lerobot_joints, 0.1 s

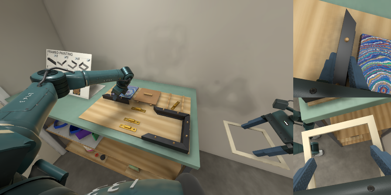R joints 51 64 -43 102 -78 88 -58, 438 -275 99, 0 50 -87, 100 0 0, 105. L joints 87 43 -99 74 -115 94 122, 552 398 38, 1 49 -87, 100 0 1, 24. Torso joints 379. Base. Camera 110 29 459, 74 26 -62, 33 -94 0
{"right_j1.pos": 50.7, "right_j2.pos": 64.4, "right_j3.pos": -42.6, "right_j4.pos": 101.6, "right_j5.pos": -77.7, "right_j6.pos": 88.2, "right_j7.pos": -58.3, "right_grip.pos": 95, "left_j1.pos": 86.8, "left_j2.pos": 43.4, "left_j3.pos": -99.1, "left_j4.pos": 74.0, "left_j5.pos": -114.5, "left_j6.pos": 94.0, "left_j7.pos": 122.5, "left_grip.pos": 22, "t1.pos": 379.2, "forward.pos": 0.0, "left.pos": 0.0, "turn_left.pos": 0.0}

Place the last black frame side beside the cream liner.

{"right_j1.pos": 50.7, "right_j2.pos": 64.4, "right_j3.pos": -42.6, "right_j4.pos": 101.6, "right_j5.pos": -77.6, "right_j6.pos": 88.2, "right_j7.pos": -58.3, "right_grip.pos": 98, "left_j1.pos": 88.5, "left_j2.pos": 43.9, "left_j3.pos": -98.5, "left_j4.pos": 75.1, "left_j5.pos": -114.0, "left_j6.pos": 95.9, "left_j7.pos": 122.0, "left_grip.pos": 14, "t1.pos": 379.2, "forward.pos": 0.0, "left.pos": 0.0, "turn_left.pos": 0.0}
